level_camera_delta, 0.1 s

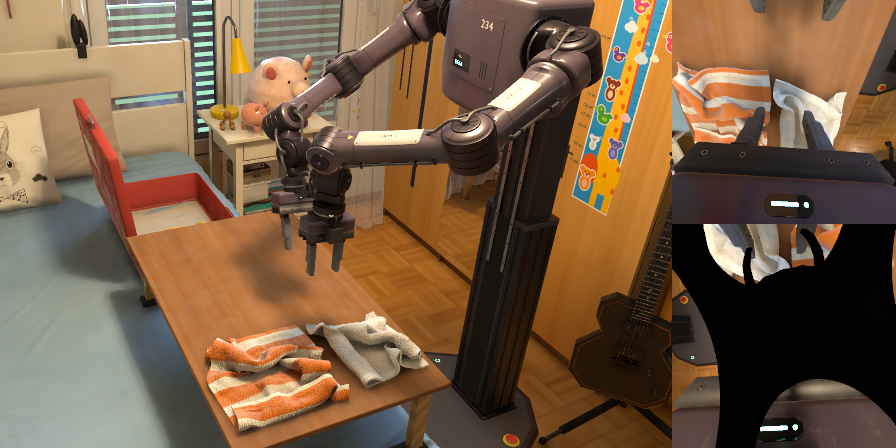R -29 829 1369, 11 93 -36, -89 -7 -46, 50. L 26 825 1265, -3 100 -9, 89 7 46, 50. Base. Camera 1751, 3 49 87, 100 -6 0

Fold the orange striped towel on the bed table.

R500500500500500500500 L500500500500500500500 B500540499
